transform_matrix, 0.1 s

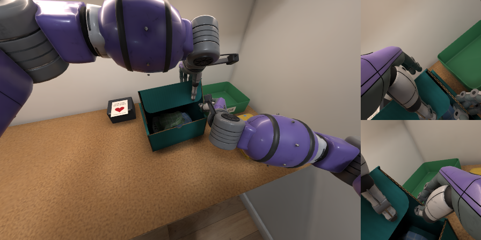R 569 -87 158, 70 51 -50, 59 -80 0, 0, tips 16 42 123, 20 56 125, 4 55 124, -13 51 122. L 599 -40 217, 13 2 -99, -98 -15 -13, 86, tips 14 3 125, 21 -97 127, 4 -99 125, -13 -97 122. Base. Head 0 46. Camera 186 0 465, 70 0 -72, 0 -100 0
right matrix: 0.403 0.593 0.697 0.569 0.300 -0.805 0.512 -0.087 0.865 0.003 -0.502 0.158; gripper: 0.000; thumb: 0.016 0.042 0.123; index: 0.020 0.056 0.125; middle: 0.004 0.055 0.124; ring: -0.013 0.051 0.122
left matrix: 0.149 -0.980 0.133 0.599 -0.989 -0.148 0.020 -0.040 0.000 -0.135 -0.991 0.217; gripper: 0.086; thumb: 0.014 0.003 0.125; index: 0.021 -0.097 0.127; middle: 0.004 -0.099 0.125; ring: -0.013 -0.097 0.122
base: 0.000 0.000 0.000
head: 0.000 0.801

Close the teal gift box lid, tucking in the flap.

right matrix: 0.404 0.596 0.694 0.568 0.301 -0.803 0.514 -0.087 0.864 0.001 -0.504 0.157; thumb: 0.018 0.062 0.114; index: 0.020 0.041 0.119; middle: 0.004 0.050 0.122
left matrix: 0.164 -0.976 0.140 0.604 -0.986 -0.162 0.023 -0.037 0.001 -0.142 -0.990 0.215; gripper: 0.072; thumb: 0.015 -0.002 0.126
head: 0.000 0.804
